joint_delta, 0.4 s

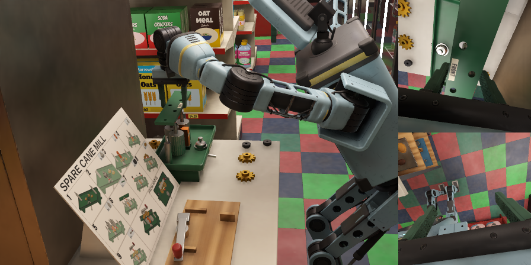R joints 42 130 26 120 -35 97 -140, 293 -318 298, 0 0 -100, 0 -100 0, 110. L joints 142 28 -90 69 -76 106 -46, 592 201 215, 1 1 -100, 100 1 1, 58. Torso joints 365. Base. Camera 247 1469 741, 19 -88 -44, -98 -18 -7

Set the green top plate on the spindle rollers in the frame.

R501499499500500500500500 L497469501468499500498490 B500500500
